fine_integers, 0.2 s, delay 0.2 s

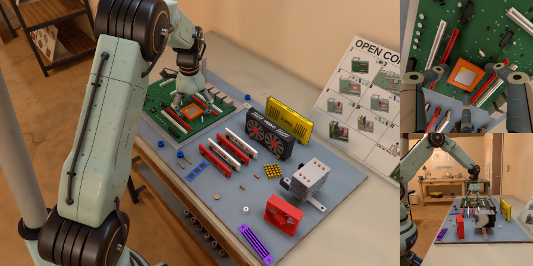R 424 300 42, 0 1 -100, 100 -2 0, 78, tips 0 -45 146, 41 24 146, -41 24 146. Base. Camera -29 -344 726, 42 56 -71, 78 -63 -4
42399,29993,4173,-22376,-22035,-103,7783,0,-4546,14628,4123,2352,14648,-4135,2401,14632,0,0,0

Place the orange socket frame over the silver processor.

42259,30062,4777,-22370,-22038,-94,7931,0,-4783,14656,4120,2337,14648,-4099,2394,14632,-17,-8,1
